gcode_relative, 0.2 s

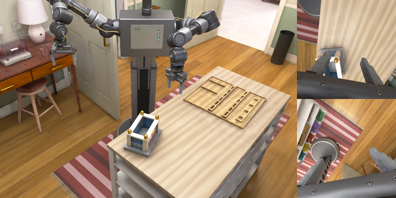R 344 -506 338, 0 0 -100, 0 -100 0, 110. L 567 127 291, 1 0 -100, 71 71 0, 70. Base. Camera 1761 -136 1141, -79 8 -61, 8 100 3

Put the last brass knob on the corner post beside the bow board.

M2
